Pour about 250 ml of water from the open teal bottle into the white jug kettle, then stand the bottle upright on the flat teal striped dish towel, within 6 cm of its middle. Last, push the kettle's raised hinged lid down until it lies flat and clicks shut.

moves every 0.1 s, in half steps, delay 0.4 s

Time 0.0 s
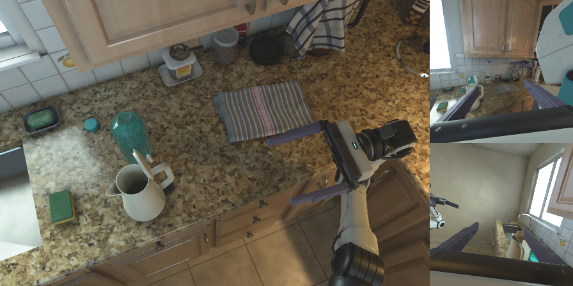C564 R534679321404507473473501596128e601750344 L500680229510510599598481492128e463740147

hold
R492504508
R477512523500498500500
R459518539501496498500
R445522552501496498500
R435524559501496496500
R425524565501494496500
R419526570502494494500
R419528570502494494500
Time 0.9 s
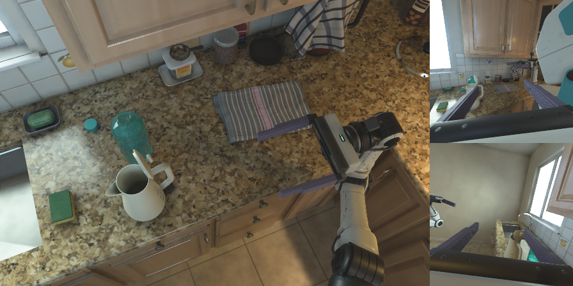C564 R526683329405508470470501595128e600752343 L500680229510510599598481492128e463740147

R420534568502494494500
R420540566503496495500
R422548566504500493500
R425556565502504492500
R430564562503508490500
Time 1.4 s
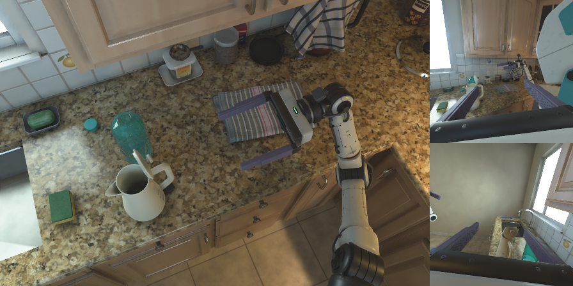C564 R504691347408514463463502593128e600744347 L500680229510510599598481492128e463740147

R432570561503514488500
R435572564504518486500
R437576566504522485500
R435578565505526481500
R434580561507528475500
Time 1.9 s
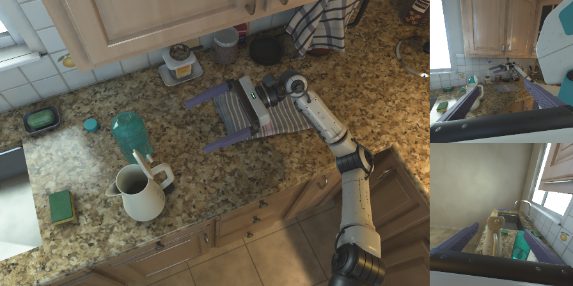C564 R484708364408523467467503594128e597734351 L500680229510510599598481492128e463740147

R442576547507522475500
R453570527508514477500
R464560511507508483500
R473542501
R484524498501502496500
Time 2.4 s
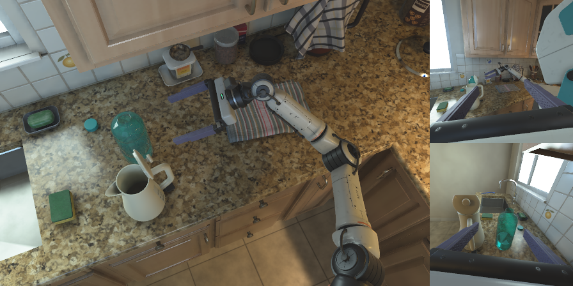C564 R467729380410542487487502599128e586733353 L500680229510510599598481492128e463740147

R494510500
hold
hold
R498502499500500500488
R484514500
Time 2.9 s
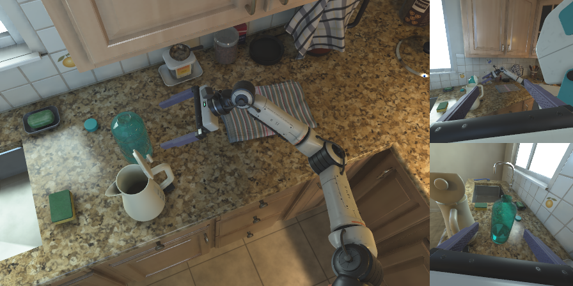C564 R461740381414550492491500600128e579735353 L500680229510510599598481492128e463740147

R465528499
R445540498
R434548499
R428550497
R429548495
R437542496
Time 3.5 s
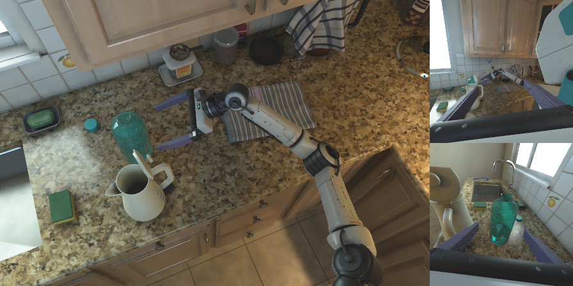C564 R454745381414550491490500600116e573737351 L500680229510510599598481492128e463740147

R447536496
R457526497
R468518498
R477512500
R485508500
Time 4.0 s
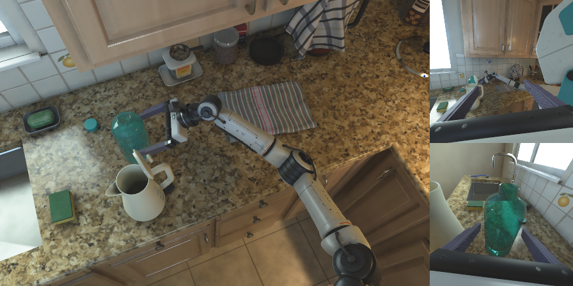C564 R436757380414550491490500600116e556741347 L500680229510510599598481492128e463740147

hold
hold
hold
R500500500500500500494
R500500500
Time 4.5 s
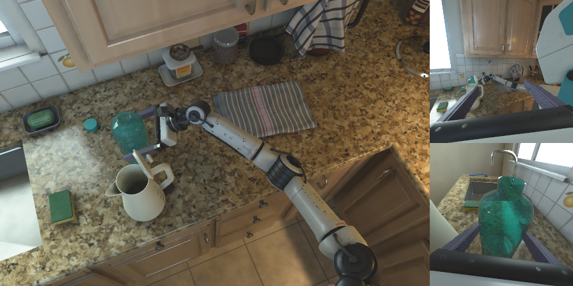C564 R430761380414550492490500600116e550740344 L500680229510510599598481492128e463740147

hold
R500500500500500500494
hold
R500500500500500500494
hold
R500500500500500500494
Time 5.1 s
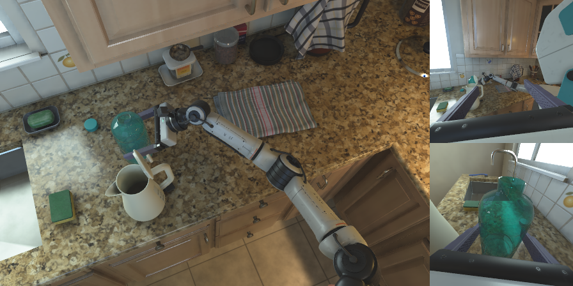C564 R430761380414550492490500600105e550740344 L500680229510510599598481492128e463740147

hold
hold
hold
R501500502500500500494
hold
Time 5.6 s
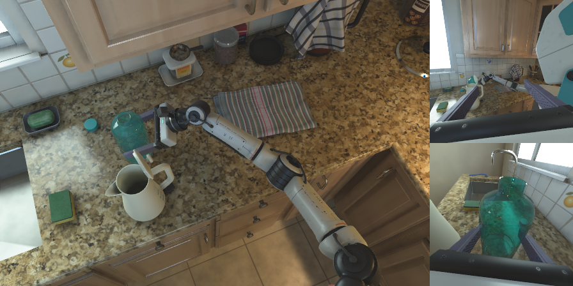C564 R430761379414550492490500600097e550740344 L500680229510510599598481492128e463740147

hold
R508488502
R515472504503500497500
R531452502503500495500
R546438500506502493500
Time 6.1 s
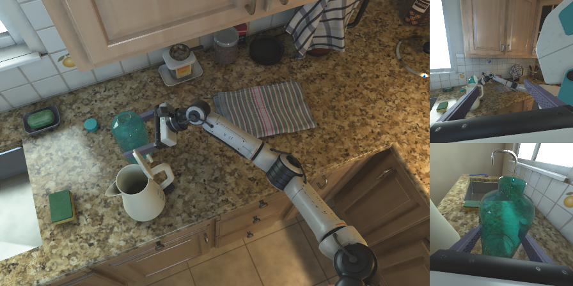C564 R430761379414550492490500600097e550740344 L500680229510510599598481492128e463740147

R566434499506504491500
R578434494505506489500
R586436488500510485500
R586436481498514483500
R583436477494514484500
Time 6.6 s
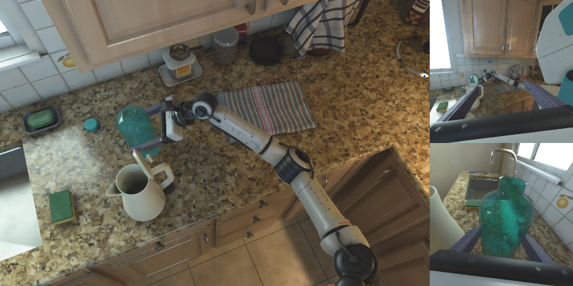C564 R441750380418556496492497600097e559736349 L500680229510510599598481492128e463740147

R581438470491516485500
R578436465489518489500
R573434457488518493500
R568434448486518496500
R560436439486518498500
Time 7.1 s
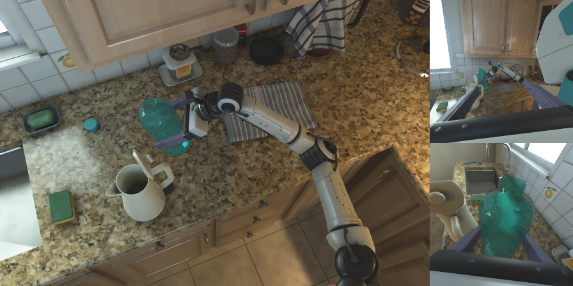C564 R464734375427569504505500600097e574727354 L500680229510510599598481492128e463740147

R548440428483518502500
R536444419478518505500
R522450409476516506500
R510456401476514506500
R497466396472514505500
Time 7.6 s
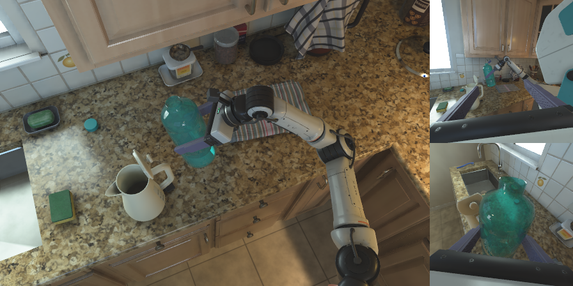C564 R481718360431572507523513596097e582720355 L500680229510510599598481492128e463740147

R485474393470512504500
R472486395468510502500
R465496398466508497500
R459504404464504495500
R457508414465504493500
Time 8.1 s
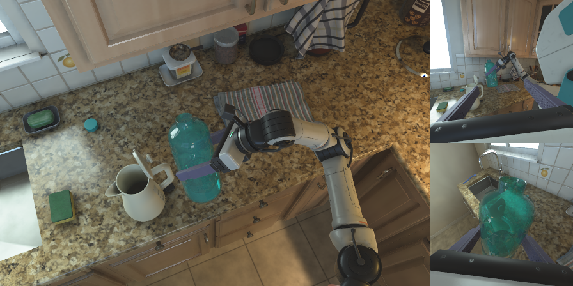C564 R483708334428570500536536586097e575718355 L500680229510510599598481492128e463740147

R458514425466504489500
R460516433466502487500
R461516444467502485500
R463518453467502485500e454518479
R463520461469502484500
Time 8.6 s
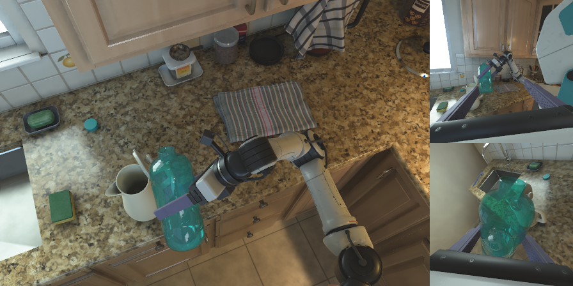C564 R472710309432571482544559568097e557719351 L500680229510510599598481492128e463740147

R465520468470502482500
R467518477473500485500
R471516486477500486500
R474514495483500487500
R479512503488500491500
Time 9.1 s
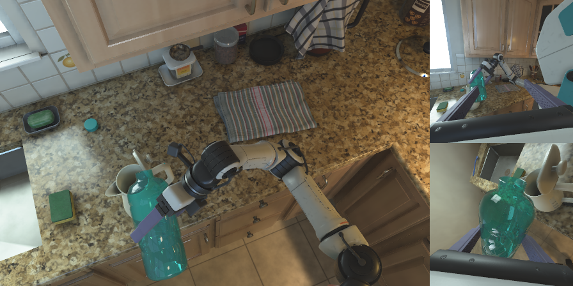C564 R461716297444573461555568548097e544722345 L500680229510510599598481492128e463740147

R489506503493500496500
hold
hold
R502494501498500499500
R502496501
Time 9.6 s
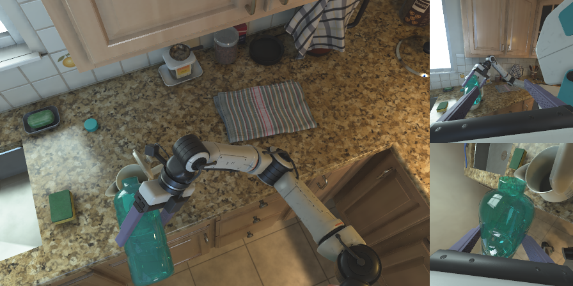C564 R454721295451572451562568539097e539724342 L500680229510510599598481492128e463740147

R502498501496500499500
R499500502486500496500
R497502505477500494500
R494506509472500490500
R495504509472500490500
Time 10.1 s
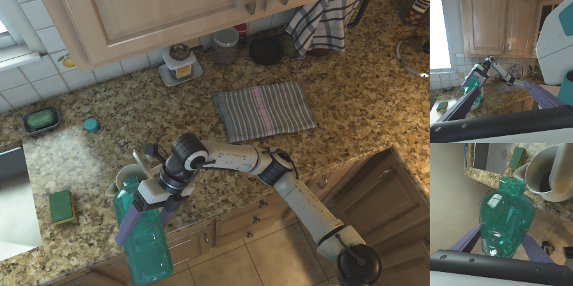C564 R454721295451572450562568538097e539725342 L500680229510510599598481492128e463740147

R498494506475500493500
R499486502479502494500
R500484500483502495500
R500488500488500497500
R501490502492500498500
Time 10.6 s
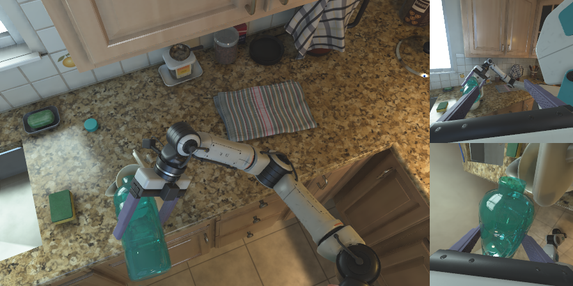C564 R453722297457561434567571521097e540729342 L500680229510510599598481492128e463740147

R502490501494500498500
R502492501494500498500
hold
R500496500498500499500
R500496500498500499500
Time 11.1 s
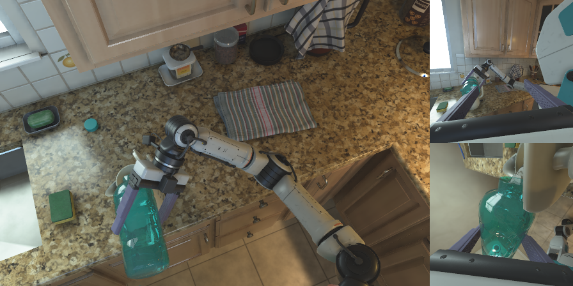C564 R453719297458555428570570513097e539730341 L500680229510510599598481492128e463740147

R502496501498500499500
R502496501498500499500
R499496502498500499500
R499496502498500499500
R502496501498500499500
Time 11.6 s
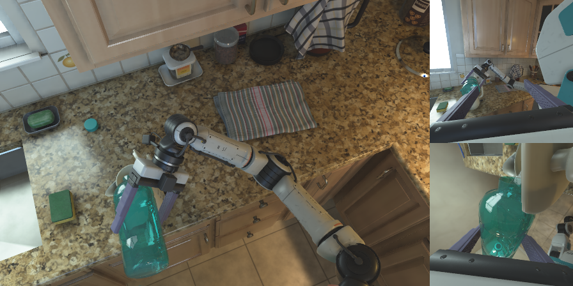C564 R453718298459553426570570511097e539730341 L500680229510510599598481492128e463740147

R502496501498500499500
R500496500498500499500
R500496500496500499500
R500494500
R501494502498500499500
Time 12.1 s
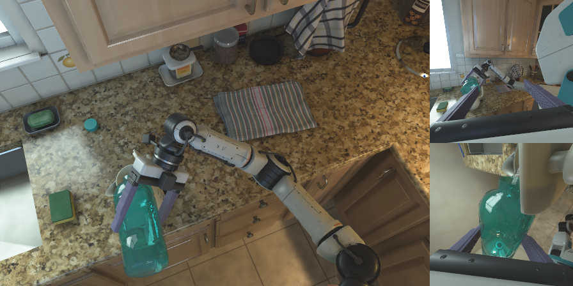C564 R453718298459552425571570510097e539730341 L500680229510510599598481492128e463740147

R502494501498500499500
R500496500498500499500
hold
hold
hold
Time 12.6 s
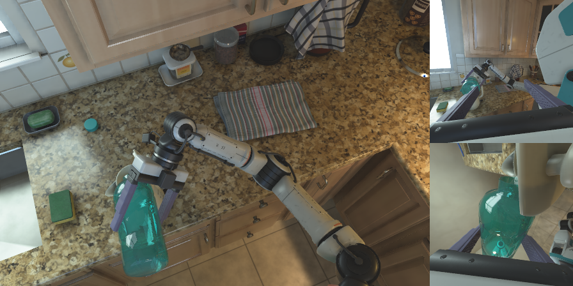C564 R453717298460550424572569508097e539730341 L500680229510510599598481492128e463740147

hold
hold
hold
hold
hold
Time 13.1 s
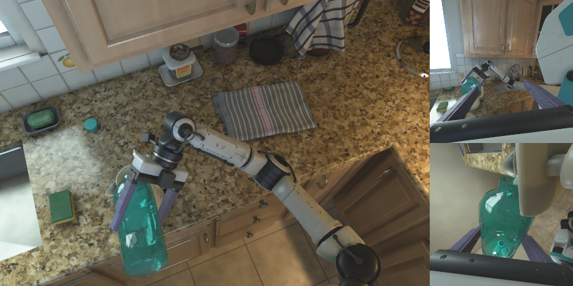C564 R453717298460550423572569507097e538730341 L500680229510510599598481492128e463740147

hold
hold
hold
hold
hold
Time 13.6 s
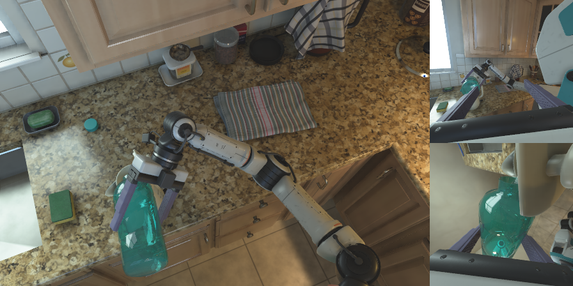C564 R453717298460550423572569507097e538730341 L500680229510510599598481492128e463740147

hold
hold
hold
hold
hold
